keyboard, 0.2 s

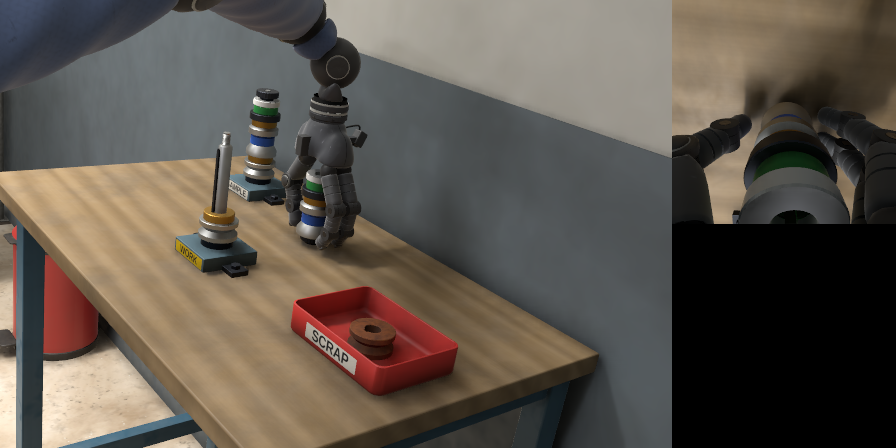R 28 468 1242, 0 100 0, 62 0 -79, 71, tips 0 -47 176, 15 46 178, -15 46 178. Camera 497, 5 35 94, 99 -14 0

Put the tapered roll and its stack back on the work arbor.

> x23 thumb 0 10 0 index 0 -10 0 middle 0 -10 0
